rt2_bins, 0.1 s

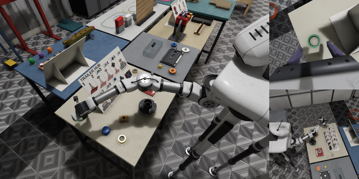R 802 512 72, 49 0 -87, 0 -100 0, 84. Base. Camera 192 643 944, 44 -47 -77, -73 -68 0

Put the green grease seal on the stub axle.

0 128 128 128 128 128 128 60 128 128 128
